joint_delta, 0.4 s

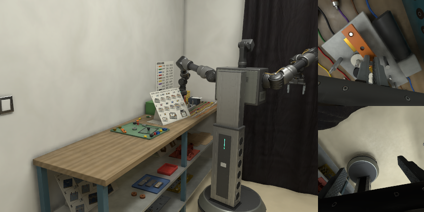R joints 124 28 -124 90 -73 29 148, 568 -274 257, 0 0 -100, 0 -100 0, 110. L joints -8 110 -35 86 -47 22 59, 279 740 89, 0 0 -100, 51 86 0, 9. Torso joints 763. Base. Camera -1931 -891 612, 73 65 -20, 66 -75 0

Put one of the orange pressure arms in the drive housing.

R500501500501500500500500 L471464523485505473492492 B500500500
